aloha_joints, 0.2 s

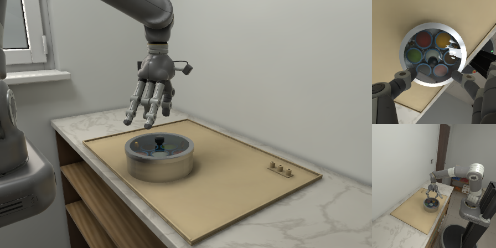R joints -72 33 -77 114 15 75 111, 512 83 1043, -1 0 -100, -89 -45 1, 71, tips 0 -48 176, 30 114 166, 0 47 178, -30 118 163. Torso joints 762. Base. Camera 25 -630 1300, 61 73 -32, 77 -64 1
[-1.250, 0.568, -1.340, 1.986, 0.257, 1.302, 1.943, 0.47, 0.000, -0.048, 0.176, 0.030, 0.114, 0.166, 0.000, 0.047, 0.178, -0.030, 0.118, 0.163, 0.762, 0.000, 0.000, 0.000]

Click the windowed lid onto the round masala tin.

[-1.368, 0.509, -1.453, 1.989, 0.159, 1.372, 1.970, 0.49, 0.000, -0.050, 0.176, 0.030, 0.119, 0.162, 0.000, 0.047, 0.178, -0.030, 0.122, 0.159, 0.761, 0.000, 0.000, 0.000]
